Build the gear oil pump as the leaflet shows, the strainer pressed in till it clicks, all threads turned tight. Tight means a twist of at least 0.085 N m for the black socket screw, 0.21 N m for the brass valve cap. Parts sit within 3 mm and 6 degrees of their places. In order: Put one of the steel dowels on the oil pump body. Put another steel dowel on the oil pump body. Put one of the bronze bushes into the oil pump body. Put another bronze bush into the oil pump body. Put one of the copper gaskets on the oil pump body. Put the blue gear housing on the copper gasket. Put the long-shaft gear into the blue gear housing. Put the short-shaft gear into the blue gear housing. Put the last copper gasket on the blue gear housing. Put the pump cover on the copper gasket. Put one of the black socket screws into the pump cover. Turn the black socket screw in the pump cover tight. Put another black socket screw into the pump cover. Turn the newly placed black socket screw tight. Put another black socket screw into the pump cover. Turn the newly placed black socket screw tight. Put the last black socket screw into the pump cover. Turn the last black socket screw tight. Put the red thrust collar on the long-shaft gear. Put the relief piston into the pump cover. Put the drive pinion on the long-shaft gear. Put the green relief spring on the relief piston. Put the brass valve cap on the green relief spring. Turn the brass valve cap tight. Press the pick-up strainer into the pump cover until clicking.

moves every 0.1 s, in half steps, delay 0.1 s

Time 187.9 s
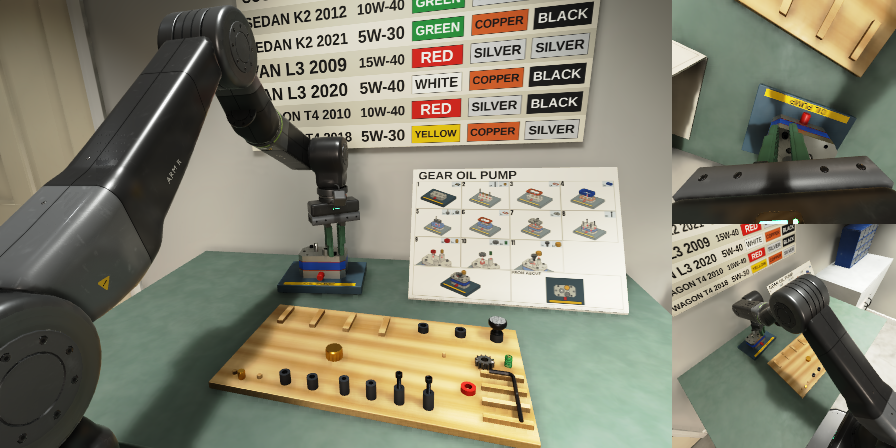C516 R499585465500600500405500469015e461482393

R504498502500384500500
R504498502500382500500
R502498504500380500500
R502498504500380500500
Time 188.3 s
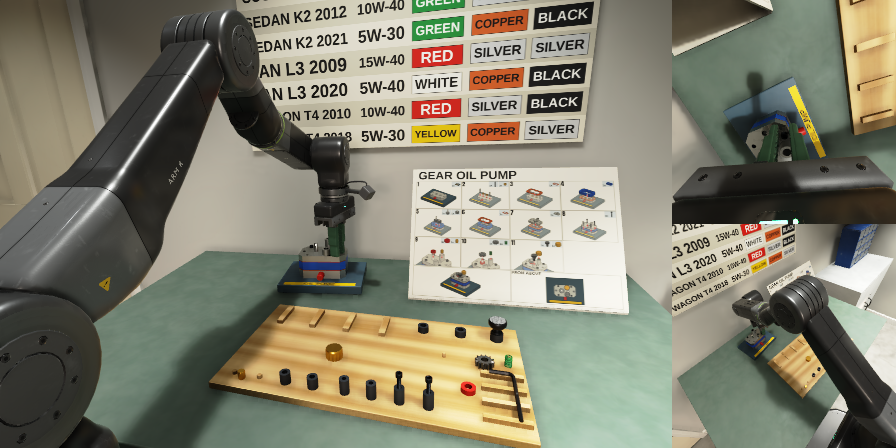C516 R500585466500600500460500408015e461483393

R499498506500380500500
R498498504500388500500
R498498502500430500500
hold
